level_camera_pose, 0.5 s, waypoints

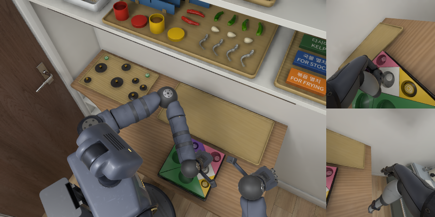R 316 966 249, 0 100 0, 84 0 55, 96, tips 15 -12 123, 21 106 124, 4 106 125, -13 107 122, -28 104 102. L 154 1153 365, 0 100 0, -67 0 -75, 0, tips 24 -47 82, 17 -52 126, 6 -44 80, -10 -40 68, -24 -38 65. Base. Camera 2043, -3 86 51, 100 3 0
R579742312500600500584500555096t500500500i500500500m500500500r500500500l500500500 L539788341500600500433500425000t500500500i500500500m500500500r500500500l500500500 B500500500

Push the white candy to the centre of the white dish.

R579741312500600500584500555096 L541794342500600500433501426000t497502499i500504499m500500495r500500497l501499494
